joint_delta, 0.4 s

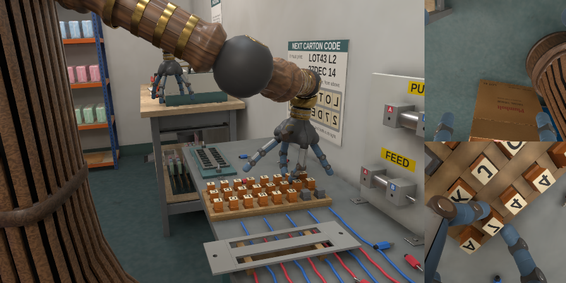R joints 12 60 -90 73 68 -88 -39, 638 58 868, -17 -4 -98, -20 98 0, 27, tips 0 -23 179, 141 0 162, 0 24 179, -142 0 161. L joints 107 119 -142 115 106 -34 143, 211 744 1023, 0 0 -100, 93 -38 0, 195, tips 0 110 179, 110 0 179, 0 -110 179, -110 0 179. Torso joints 476. Base. Camera 413 -862 1271, -1 96 -30, 100 -1 -5

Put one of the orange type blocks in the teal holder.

R511500498523491502511499t500500500i505500496m500500499r496500497 B500500500
